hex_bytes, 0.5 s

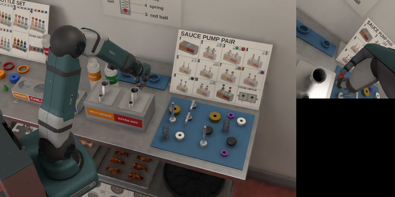R -58 1147 1215, 1 100 0, 55 -1 84, 5, tips 16 31 125, 16 58 126, 7 43 68. Base. Camera 1350, -2 71 70, 100 3 0

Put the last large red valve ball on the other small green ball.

9567A394C7F37FA758FFF800800800800800800800800800800800800
